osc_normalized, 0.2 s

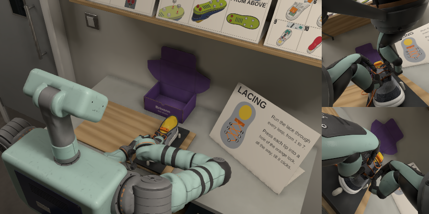R 448 -29 93, 26 -6 -96, 96 15 25, 0, tips 15 32 90, 16 43 92, 5 38 53. L 444 14 101, 63 -45 -63, -76 -19 -63, 3, tips 14 -28 90, 15 -51 92, 5 -36 62. Base. Camera -366 -492 1150, 66 37 -65, 49 -87 0

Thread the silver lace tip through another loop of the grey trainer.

[0.010, -0.065, 0.025, -0.018, -0.008, 0.003, 1.00, 0.000, 0.000, 0.000, 0.000, 0.000, 0.000, 0.000, -0.006, 0.006, 0.001, -0.001, 0.003, 0.000, 0.004, 0.004, 0.92, 0.000, 0.000, 0.000, 0.000, 0.000, 0.000, 0.000, 0.000, 0.000, 0.000, 0.000, 0.000]
